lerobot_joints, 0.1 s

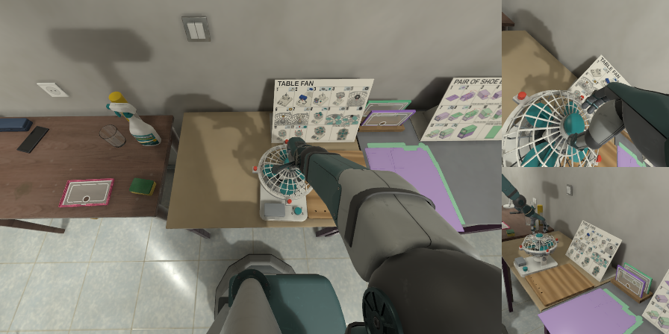R joints -86 28 113 1 -2, 81 556 256, 2 0 -100, 4 100 0, 56, tips 15 11 124, 21 82 126, 4 82 125. Torso joints 715. Base. Head 90 65. Camera -60 234 884, 0 42 -91, 100 0 0
{"j1.pos": -86.4, "j2.pos": 28.3, "j3.pos": 113.4, "j4.pos": 1.4, "j5.pos": -1.7, "grip.pos": 59, "thumb_x.pos": 15.3, "thumb_y.pos": 10.9, "thumb_z.pos": 124.4, "index_x.pos": 21.3, "index_y.pos": 82.2, "index_z.pos": 125.5, "middle_x.pos": 3.5, "middle_y.pos": 82.0, "middle_z.pos": 124.9, "t1.pos": 714.9, "forward.pos": 0.0, "left.pos": 0.0, "turn_left.pos": 0.0, "pan.pos": 89.9, "tilt.pos": 65.0}

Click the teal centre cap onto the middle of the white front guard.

{"j1.pos": -86.4, "j2.pos": 24.5, "j3.pos": 112.8, "j4.pos": 5.9, "j5.pos": -1.6, "grip.pos": 59, "thumb_x.pos": 15.5, "thumb_y.pos": 11.0, "thumb_z.pos": 124.4, "index_x.pos": 21.3, "index_y.pos": 83.1, "index_z.pos": 125.5, "middle_x.pos": 3.5, "middle_y.pos": 82.8, "middle_z.pos": 124.8, "t1.pos": 714.9, "forward.pos": -0.2, "left.pos": 0.0, "turn_left.pos": 0.0, "pan.pos": 89.9, "tilt.pos": 65.0}
